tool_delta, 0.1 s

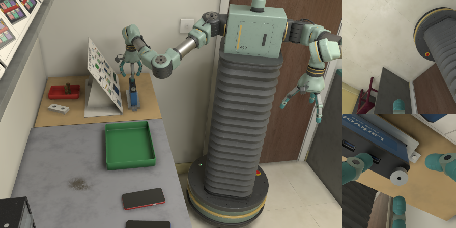R -187 814 1624, -2 100 -1, -21 1 98, 69, tips 0 -43 147, 36 22 146, -37 22 147. L 545 670 1101, 0 100 0, -98 0 18, 142, tips 0 82 147, 71 -41 147, -71 -41 147. Base. Camera 929, 2 54 84, 100 -3 0

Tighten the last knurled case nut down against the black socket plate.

R500501494500500500501t500500500i500500500m500500500 B500500500
